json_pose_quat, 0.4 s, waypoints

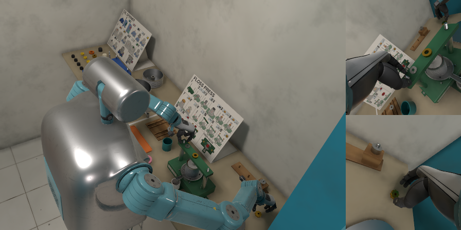R 623 -327 53, 0 0 -100, 89 -45 0, 44, tips 15 17 124, 24 76 125, 7 77 125. L 460 85 197, 0 0 -100, -97 25 0, 11, tips 15 -28 125, 15 -64 126, 6 -43 73. Base. Camera -200 -653 1264, 45 58 -68, 84 -53 10
{"right": {"position": [0.623, -0.327, 0.053], "rotation": [0.000, 0.851, 0.526, 0.000], "gripper": 0.044, "thumb": [0.015, 0.017, 0.124], "index": [0.024, 0.076, 0.125], "middle": [0.007, 0.077, 0.125]}, "left": {"position": [0.460, 0.085, 0.197], "rotation": [0.002, -0.612, 0.791, 0.002], "gripper": 0.011, "thumb": [0.015, -0.028, 0.125], "index": [0.015, -0.064, 0.126], "middle": [0.006, -0.043, 0.073]}, "base": [0.000, 0.000, 0.000]}

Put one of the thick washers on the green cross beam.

{"right": {"middle": [0.006, 0.077, 0.126]}, "left": {"position": [0.460, 0.085, 0.202], "index": [0.015, -0.066, 0.126], "middle": [0.006, -0.043, 0.074]}}
